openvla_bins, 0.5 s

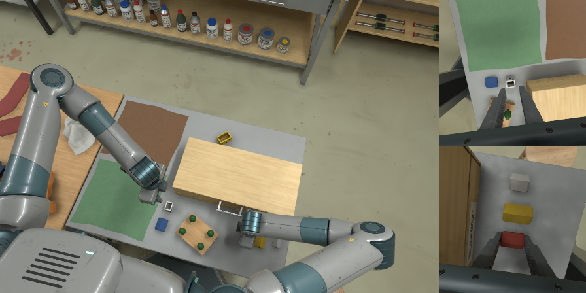R 104 347 1212, 0 40 92, -26 88 -39, 51. L -215 174 1126, 0 40 92, 25 -89 39, 31. Base. Camera 1265, 0 -40 -92

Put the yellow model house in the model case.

129 124 121 128 128 128 130 128 128 128 128 128 128 61 128 128 128
